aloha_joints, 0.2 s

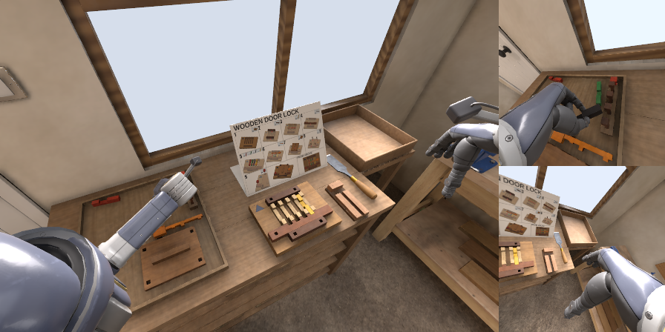R joints 50 85 -56 99 63 -97 37, 530 -239 409, 0 0 -100, 100 0 0, 96, tips 15 -12 123, 21 106 124, 4 106 125, -13 107 122, -28 104 102. L joints 81 39 -91 98 -3 -86 102, 464 424 110, 29 1 -96, -12 -99 -5, 3, tips 15 -35 124, 15 -61 126, 6 -44 66, -10 -41 58, -21 -41 53. Torso joints 686. Base. Head 20 45. Camera 110 27 730, 66 24 -71, 34 -94 0
[1.419, 0.673, -1.587, 1.715, -0.053, -1.502, 1.786, 0.03, 0.015, -0.035, 0.124, 0.015, -0.061, 0.126, 0.006, -0.044, 0.066, -0.010, -0.041, 0.058, -0.021, -0.041, 0.053, 0.869, 1.475, -0.973, 1.721, 1.099, -1.686, 0.649, 1.00, 0.015, -0.012, 0.123, 0.021, 0.106, 0.124, 0.004, 0.106, 0.125, -0.013, 0.107, 0.122, -0.028, 0.104, 0.102, 0.686, 0.000, 0.000, 0.000, 0.342, 0.788]

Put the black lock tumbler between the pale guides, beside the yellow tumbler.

[1.442, 0.705, -1.691, 1.780, 0.027, -1.341, 1.625, 0.00, 0.016, -0.044, 0.122, 0.016, -0.053, 0.123, 0.006, -0.044, 0.064, -0.010, -0.041, 0.057, -0.021, -0.041, 0.052, 0.869, 1.473, -0.975, 1.722, 1.098, -1.684, 0.650, 1.00, 0.015, -0.012, 0.123, 0.021, 0.106, 0.124, 0.004, 0.106, 0.125, -0.013, 0.107, 0.122, -0.028, 0.104, 0.102, 0.687, 0.000, 0.000, 0.000, 0.342, 0.788]
